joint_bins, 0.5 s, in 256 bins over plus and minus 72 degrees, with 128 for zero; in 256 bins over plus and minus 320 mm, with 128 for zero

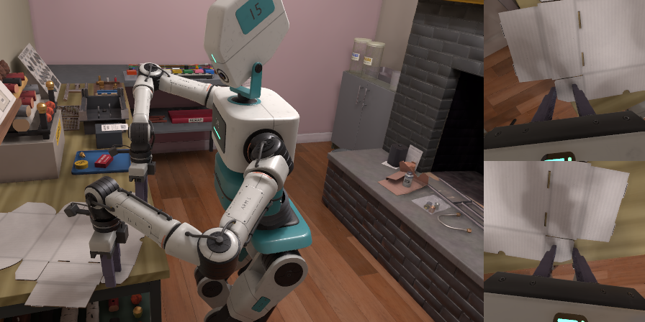R joints 105 24 -113 113 -84 66 -81, 381 -56 834, 1 6 -100, -23 -97 -6, 41. L joints 60 52 -57 101 78 -99 30, 460 269 833, -2 -8 -100, -23 -97 8, 41. Torso joints 305. Base. Camera 378 1107 1559, -25 -87 -43, -97 24 7

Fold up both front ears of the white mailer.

130 124 129 126 133 136 126 79 130 126 125 139 122 122 142 80 128 128 128 128
